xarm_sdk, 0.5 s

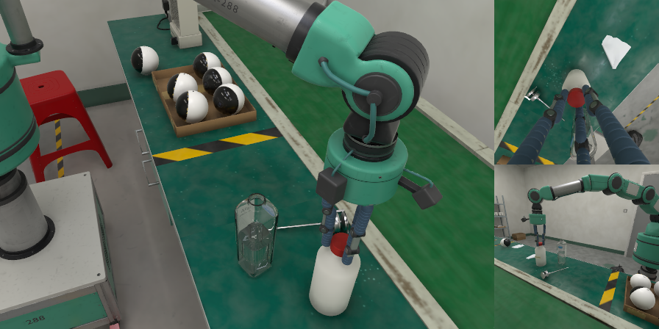R 789 674 167, 0 0 -100, 97 -24 0, 35. Camera 1111 380 689, -70 28 -66, 36 93 1
arm.set_servo_cartesian([789.4, 674.0, 167.3, 179.8, 0.0, 76.3])
arm.set_gripper_position(233)

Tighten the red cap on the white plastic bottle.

arm.set_servo_cartesian([789.6, 673.9, 166.9, 179.9, -0.1, 88.2])
arm.set_gripper_position(0)
